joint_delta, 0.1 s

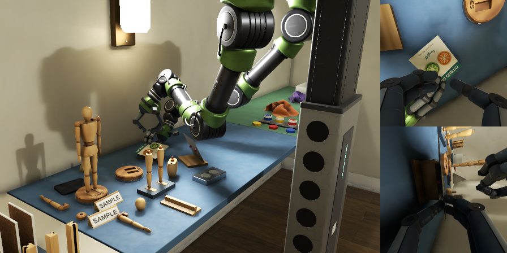R joints -2 34 44 39 -82 -100, 628 4 48, -9 98 -20, -2 20 98, 0, tips 0 -5 144, 12 7 146, -12 7 146. L joints -28 23 89 -43 -97 -115, 594 41 115, 5 5 -100, 66 75 7, 20, tips 0 19 129, 12 -18 131, -12 -19 131. Torso joints 624. Base. Camera -389 1140 594, 55 -78 -29, -81 -58 3

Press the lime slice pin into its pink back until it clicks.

R480482573408476558500t500519489i500481490m500484492 L500502510499491491501t500500500i500500500m500500500 B500500500
